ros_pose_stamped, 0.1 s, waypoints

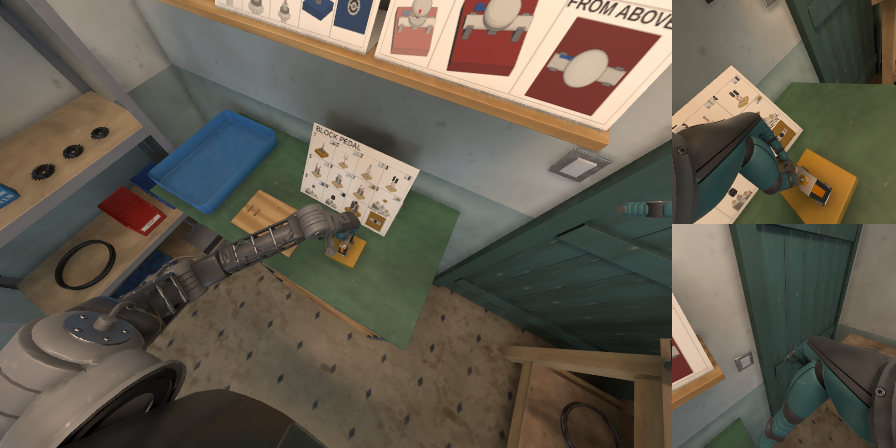R 539 -258 612, 49 29 -82, 50 -87 0, 96, tips 15 -12 123, 21 106 124, 4 106 125, -13 107 122. L 492 150 144, 1 0 -100, -90 44 -1, 10, tips 15 -29 124, 15 -65 126, 6 -43 74, -10 -40 66. Base. Head 31 64. Camera 213 32 846, 38 22 -90, 51 -86 0
right_pose: {position: {x: 0.5392, y: -0.2579, z: 0.6122}, orientation: {x: -0.922, y: -0.247, z: -0.289, w: 0.079}}
right_gripper: {position: 0.0960}
right_thumb: {thumb_x: 0.0149, thumb_y: -0.0120, thumb_z: 0.1231}
right_index: {index_x: 0.0211, index_y: 0.1057, index_z: 0.1242}
right_middle: {middle_x: 0.0039, middle_y: 0.1063, middle_z: 0.1253}
right_ring: {ring_x: -0.0125, ring_y: 0.1067, ring_z: 0.1216}
left_pose: {position: {x: 0.4917, y: 0.1498, z: 0.1443}, orientation: {x: -0.531, y: 0.847, z: -0.003, w: 0.001}}
left_gripper: {position: 0.0100}
left_thumb: {thumb_x: 0.0146, thumb_y: -0.0290, thumb_z: 0.1243}
left_index: {index_x: 0.0153, index_y: -0.0648, index_z: 0.1258}
left_middle: {middle_x: 0.0063, middle_y: -0.0433, middle_z: 0.0739}
left_ring: {ring_x: -0.0098, ring_y: -0.0400, ring_z: 0.0658}
base: {forward: 0.0000, left: 0.0000, turn_left: 0.000}
head: {pan: 0.533, tilt: 1.115}

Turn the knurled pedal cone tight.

right_pose: {position: {x: 0.5391, y: -0.2580, z: 0.6123}, orientation: {x: -0.921, y: -0.250, z: -0.287, w: 0.079}}
left_pose: {position: {x: 0.4920, y: 0.1503, z: 0.1436}, orientation: {x: -0.530, y: 0.848, z: -0.001, w: 0.002}}
left_gripper: {position: 0.0102}
left_thumb: {thumb_x: 0.0147, thumb_y: -0.0288, thumb_z: 0.1243}
left_index: {index_x: 0.0152, index_y: -0.0637, index_z: 0.1258}
left_middle: {middle_x: 0.0062, middle_y: -0.0434, middle_z: 0.0731}
left_ring: {ring_x: -0.0098, ring_y: -0.0400, ring_z: 0.0651}
